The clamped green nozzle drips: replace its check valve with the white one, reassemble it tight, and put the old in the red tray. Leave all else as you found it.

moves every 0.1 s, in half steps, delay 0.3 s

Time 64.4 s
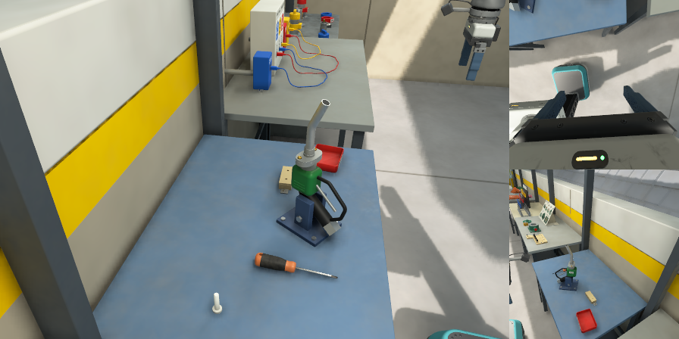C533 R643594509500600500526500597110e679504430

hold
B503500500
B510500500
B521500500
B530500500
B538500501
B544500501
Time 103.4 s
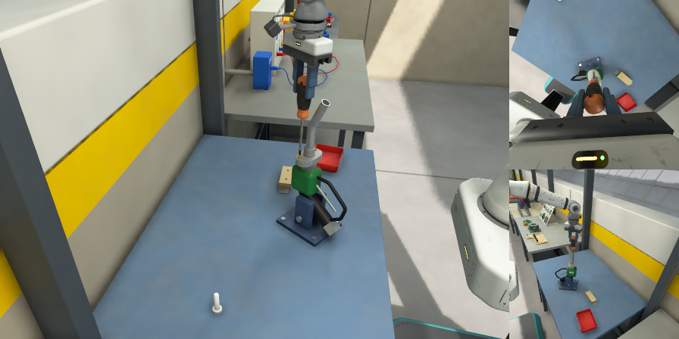C533 R528590462500600500467500594033e613508433

R504498501500622502500
R506498501500624502500
R503500503498624500500
R500500500498622500500
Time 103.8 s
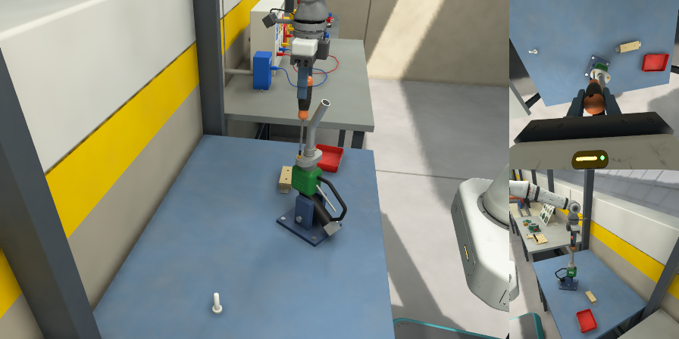C533 R528590462500600500551500586033e613508433

R500500498500622500500
R502498499500622500500
R502498499500624500500
R500500498500624500500
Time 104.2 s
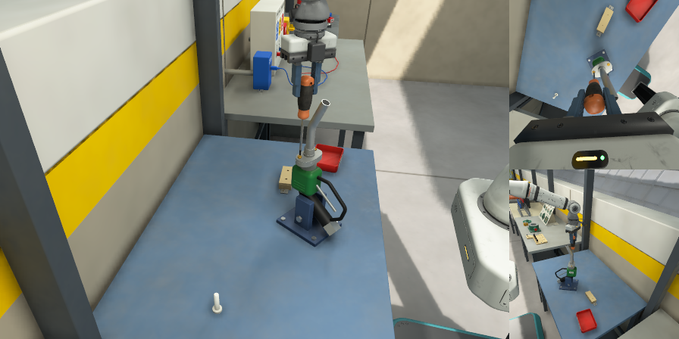C533 R528591463500600500599500516033e614507433

R501500496500622500500
R505498497500622502500
R502500499500622502500
R499502498500614500500
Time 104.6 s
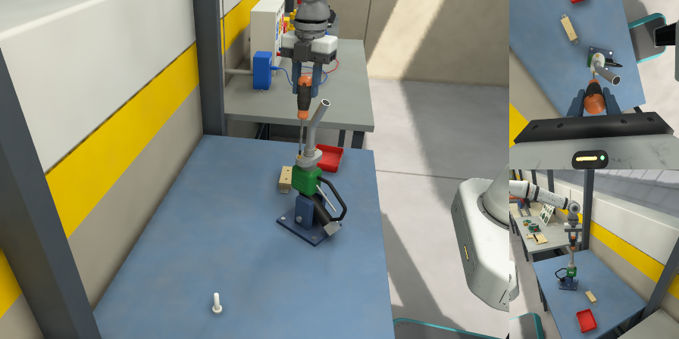C533 R529590462500600500575500433033e614507433

R499508498500574500500
R500512500500522500500
R501508502500458500500
R503508503500406500500
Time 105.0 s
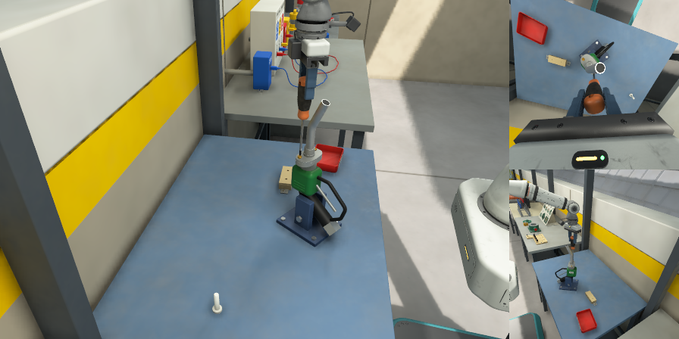C533 R529591462500600500502500400033e614507433

R499508504500380498500
R499508504500376498500
R497508503500376498500
R501508502502374500500
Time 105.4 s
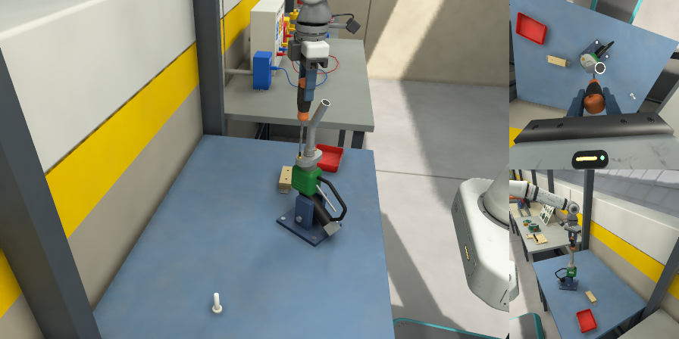C533 R529591462499600500539500408033e614507433

R500508502502374500500
R500506502502376500500
R495506503500376498500
R495506503500374498500
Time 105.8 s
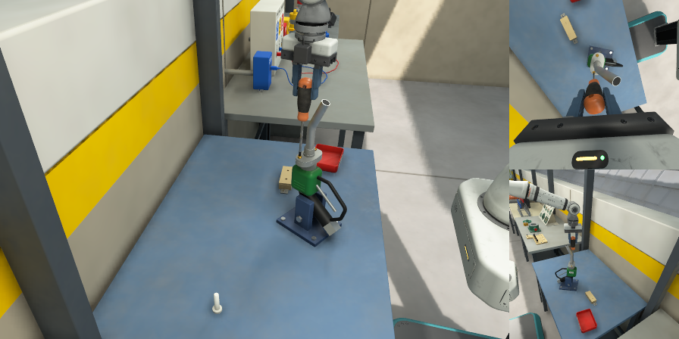C533 R529592462499600500596501471033e614507433

R498506500502374500500
R499506498502376500500
R499506498502376500500
R494506499500374498500
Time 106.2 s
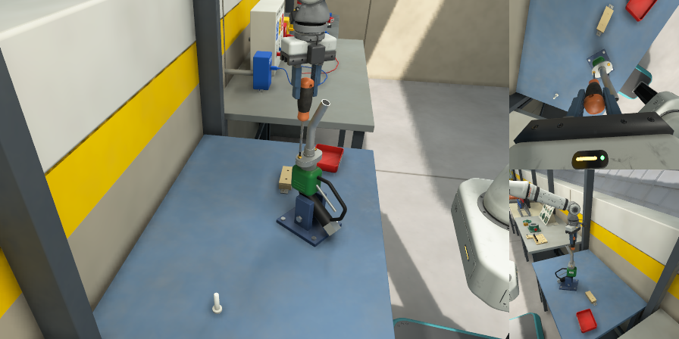C533 R528592463500600499583500555033e613508433

R498506500500374500500
R498506500500374500500
R499506498500376500500
R499506496502376500500
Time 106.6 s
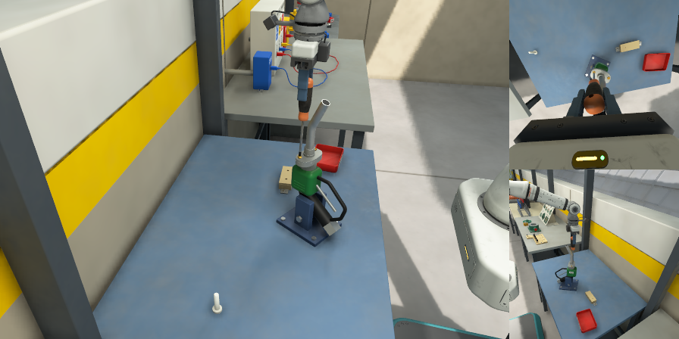C533 R528592462500600500510500599033e613508433

R499506498500374500500
R500506498500374500500
R500506498500376500500
R504506499500376502500
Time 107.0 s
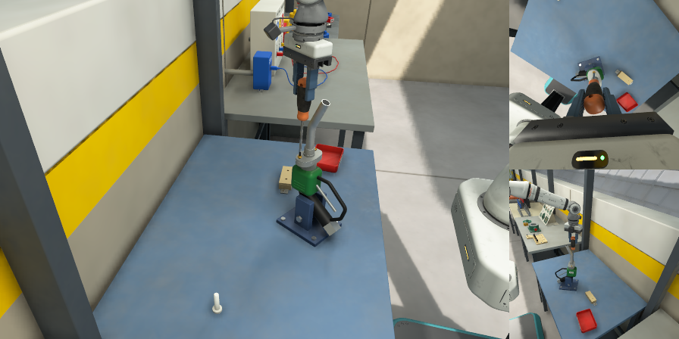C533 R528592462500600500430500572033e613508433

R502506499500374500500
R502506499500374500500
R500506498500374498500
R504506501500384500500
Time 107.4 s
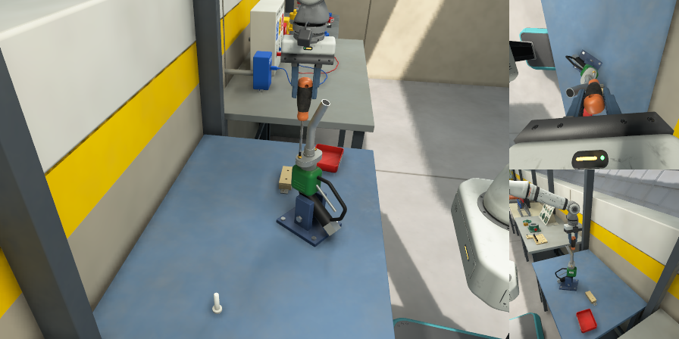C533 R529592461499600500400499492033e614507433

R501506502498424500500
R501506502498468500500
hold
hold
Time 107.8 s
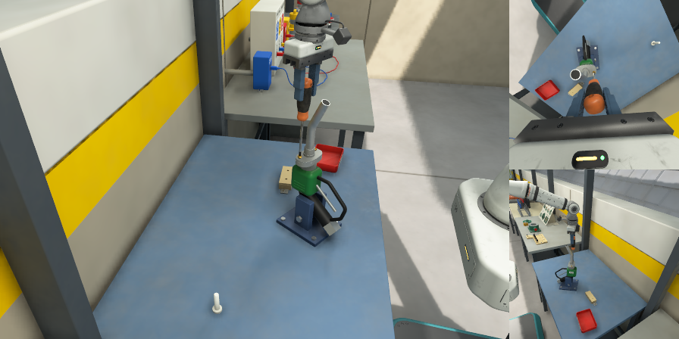C533 R529592461499600500439500421033e614507433

R500498500
R499490498500508498500
R500488498500548500500
R499494498500592500500
